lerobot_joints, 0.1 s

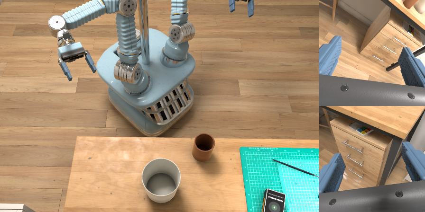R joints 67 -46 -28 110 50 83 80, 121 -466 95, 91 -22 -34, -15 -96 23, 94. L joints -1 -33 -17 109 37 67 130, 343 285 94, 66 -67 -33, -56 -74 38, 94. Torso joints 138. Camera 871 -760 1043, -38 37 -85, 70 72 0
{"right_j1.pos": 67.4, "right_j2.pos": -46.0, "right_j3.pos": -28.0, "right_j4.pos": 110.2, "right_j5.pos": 50.4, "right_j6.pos": 82.5, "right_j7.pos": 79.7, "right_grip.pos": 100, "left_j1.pos": -1.1, "left_j2.pos": -32.6, "left_j3.pos": -16.6, "left_j4.pos": 109.2, "left_j5.pos": 37.3, "left_j6.pos": 67.4, "left_j7.pos": 129.6, "left_grip.pos": 100, "t1.pos": 138.0}

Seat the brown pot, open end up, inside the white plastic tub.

{"right_j1.pos": 67.3, "right_j2.pos": -46.0, "right_j3.pos": -28.1, "right_j4.pos": 110.8, "right_j5.pos": 50.4, "right_j6.pos": 82.2, "right_j7.pos": 79.2, "right_grip.pos": 100, "left_j1.pos": -1.3, "left_j2.pos": -32.7, "left_j3.pos": -16.8, "left_j4.pos": 109.8, "left_j5.pos": 37.3, "left_j6.pos": 67.1, "left_j7.pos": 129.2, "left_grip.pos": 100, "t1.pos": 163.6}
